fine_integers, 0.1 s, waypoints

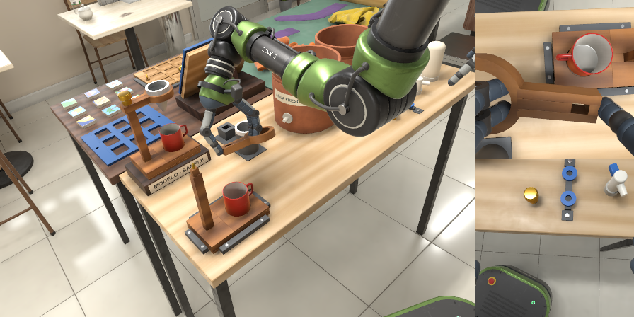R 424 -175 173, 43 25 -87, 50 -87 0, 126, tips 0 -75 146, 12 74 147, -12 74 147. L 411 425 151, -36 -9 -93, -24 97 0, 70, tips 0 43 145, 12 -44 147, -12 -44 147. Camera -232 554 628, 77 -15 -63, -29 -95 -12
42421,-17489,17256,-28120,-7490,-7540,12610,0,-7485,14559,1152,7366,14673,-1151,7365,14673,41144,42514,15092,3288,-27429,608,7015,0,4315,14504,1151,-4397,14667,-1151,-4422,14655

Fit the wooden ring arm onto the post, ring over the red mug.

42359,-17504,17276,-28171,-7563,-7543,12610,0,-7483,14560,1152,7360,14675,-1151,7360,14675,38796,48338,20945,4184,-28112,362,5521,0,2547,14311,1152,-2874,14564,-1152,-2978,14560
